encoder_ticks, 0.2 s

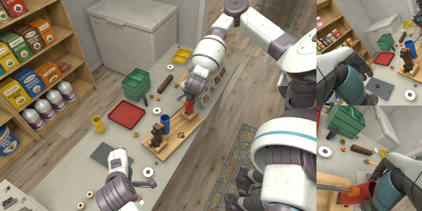R joints 122 33 -117 128 -113 103 -53, 538 -144 995, -18 -22 -96, 79 -61 -1, 28, tips 22 24 153, 22 89 155, 9 55 78. L joints -28 78 58 122 104 -55 -19, 532 435 1152, 15 -15 -98, -77 60 -21, 47, tips 21 -24 153, 33 -91 155, 9 -92 155. Torso joints 505. Base. Camera 208 632 1907, 38 -53 -76, -85 -53 -6
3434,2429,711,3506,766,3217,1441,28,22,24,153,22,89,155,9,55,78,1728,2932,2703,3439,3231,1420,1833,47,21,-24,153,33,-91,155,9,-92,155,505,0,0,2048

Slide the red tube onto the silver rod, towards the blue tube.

3449,2403,702,3495,785,3205,1452,13,23,38,151,24,76,152,9,56,78,1728,2932,2703,3439,3231,1420,1833,47,21,-24,153,33,-91,155,9,-92,155,505,0,0,2048
